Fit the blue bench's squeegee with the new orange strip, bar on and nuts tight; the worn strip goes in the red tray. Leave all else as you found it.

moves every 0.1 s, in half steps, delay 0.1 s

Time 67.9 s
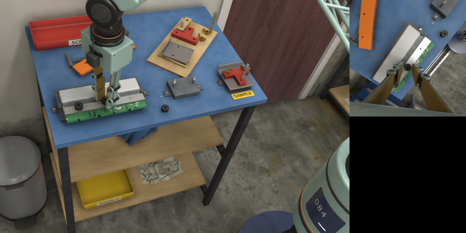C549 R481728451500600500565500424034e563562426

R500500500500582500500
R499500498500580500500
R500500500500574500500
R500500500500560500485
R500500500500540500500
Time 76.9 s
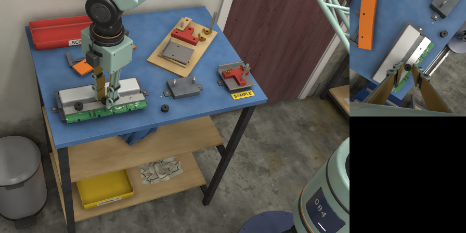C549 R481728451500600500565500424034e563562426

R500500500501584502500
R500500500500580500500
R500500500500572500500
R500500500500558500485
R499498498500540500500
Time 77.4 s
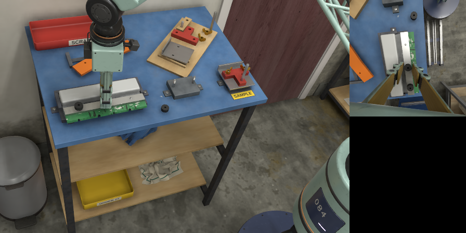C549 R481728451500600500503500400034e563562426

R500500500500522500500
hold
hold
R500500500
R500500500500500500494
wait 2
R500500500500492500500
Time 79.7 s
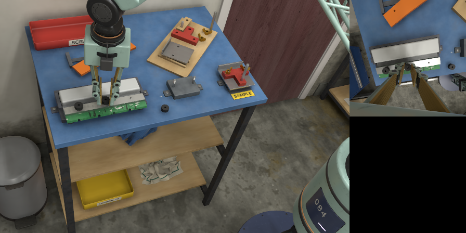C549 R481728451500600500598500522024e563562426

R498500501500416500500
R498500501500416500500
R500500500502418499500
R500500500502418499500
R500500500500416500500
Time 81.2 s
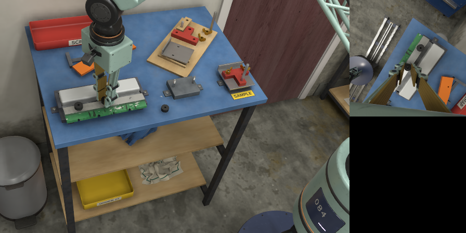C549 R481728451500600500418500557024e563562426

R500500500500418500500
R500500500500416500500
R500500500500416500500
R500500500500416500500
R500500500500416500500
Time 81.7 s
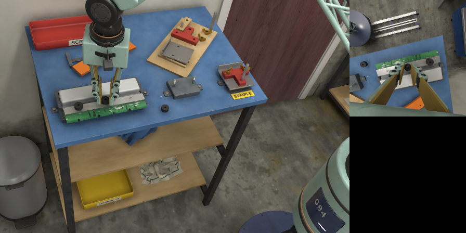C549 R481728451500600500401500485023e563562426

R500500500500416500500
R500500500500418500500
R500500500500426500500
R500500500500438500500
R500500500500456500500
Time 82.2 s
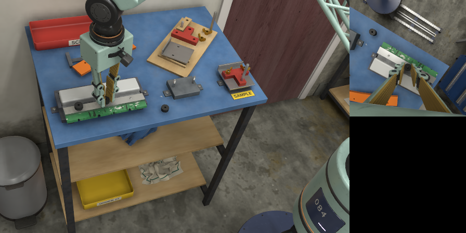C549 R481728451500600500436500423023e563562426

R500500500500474500500
hold
hold
hold
hold
hold
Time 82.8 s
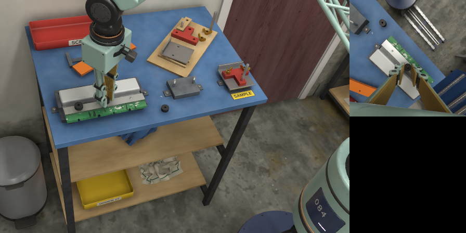C549 R481728451500600500450500414023e563562426

hold
hold
hold
hold
R500496500
R500494500
R502494499
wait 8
R500492500500506500500
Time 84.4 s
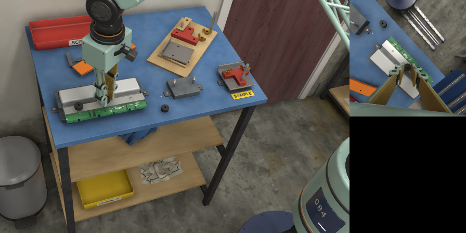C549 R481727451500600500450500414023e563561426

R501482502500516500500
R505468506500528500500
R514460516500540500500
R530470533500552500500
R543486549500560500500
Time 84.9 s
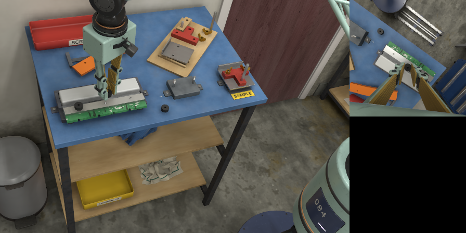C549 R485719454500600500427500432023e568556427

R551500556499568498500
R552498558499572498500
R551502556501574497500
R550500552501574497500
R547500551501574497500
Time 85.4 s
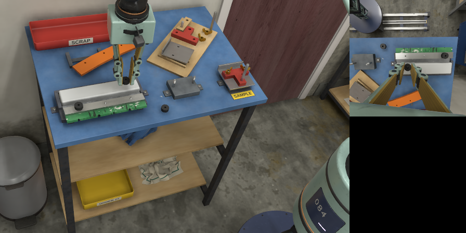C549 R498720469500600499400500492023e576553436

R547500551502574499500
R548500553502574499500
R550500552501574497500
R549502555501574497500
R548510553501574497500
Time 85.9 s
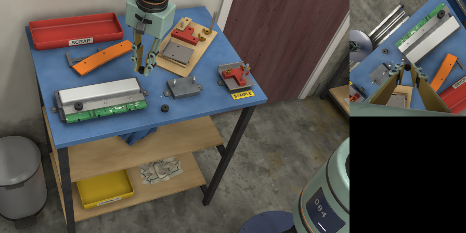C549 R510720483499600499418500557023e583550444

R543530547501574497500
R534552537502572499500
R519570522502564499500
R508570508502554499500
R502558499502538499500
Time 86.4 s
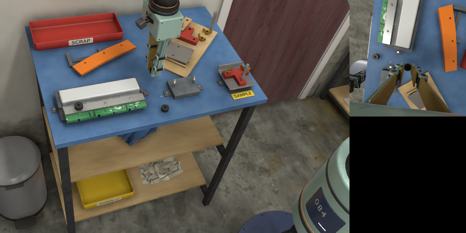C549 R518733491500600499465501594023e580557452

R499540498502520499500
R500520500503508501500
R500512500
hold
hold
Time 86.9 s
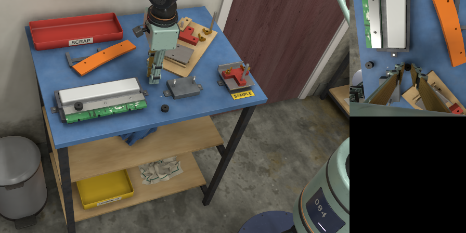C549 R518739491500600500475499597023e578559453

R500500500
hold
hold
hold
hold
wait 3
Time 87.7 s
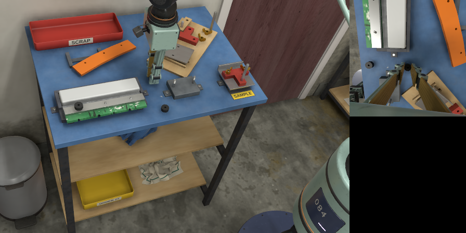C549 R518739491500600500475500597023e578559453

R500500500500500500512
hold
hold
hold
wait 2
R500490500500506500500
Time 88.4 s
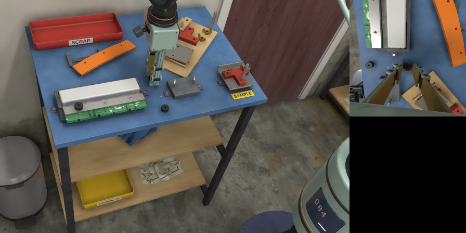C549 R518739491500600500475500597036e578559453

R498478501500514500500
R498454501500530500500
R497434497500546500500
R484426483500560500500
R465434470500570500500
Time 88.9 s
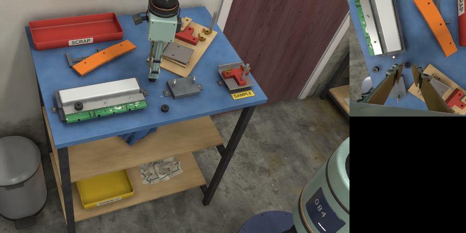C549 R517726490499600501507499600036e583552449

R449460459499572498500
R444480453497572499500
R442496449497572499500
R443504451498572501500
R443504451500574500500
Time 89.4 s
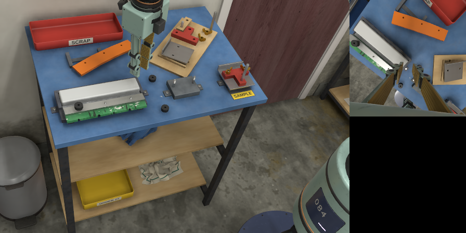C549 R502720478501600500567499574036e578553440

R444504453499574503500
R445504450499574503500
R444504453499576503500
R441502452499576503500
R441502452499576503500
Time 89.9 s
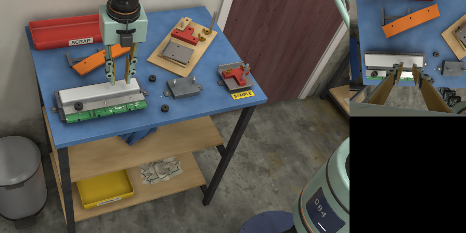C549 R487721465501600500599499514036e569558433

R442504447499574503500
R440504448499572503500
R436502445499572503500
R433502442499572503500
R435506443499562503500
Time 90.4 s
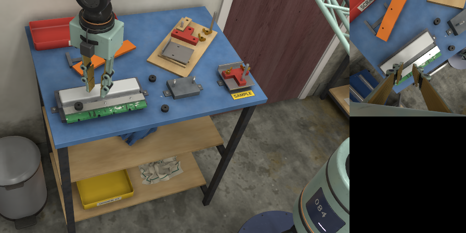C549 R471721451501600500586499449036e560564425

R444504453501548502500
R462502469499532503500
R477500482499516503500
R490500493499506503500
hold
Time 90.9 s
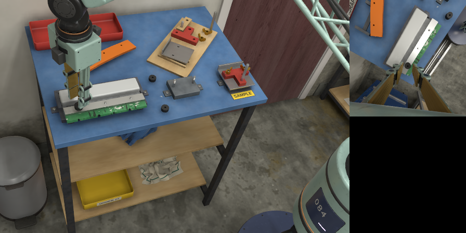C549 R462722443501600500570500428036e555569420

hold
R503498501
hold
hold
hold
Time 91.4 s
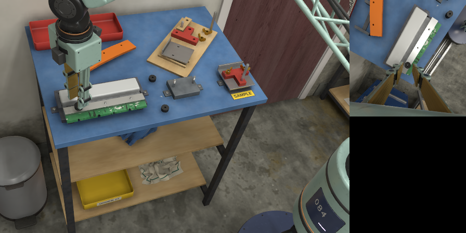C549 R462722443500600500570500428036e555569420

R500504500500508500500
R500508500500518500500
R500516500500534500500
R502520499500550500500
R502520499500564500500
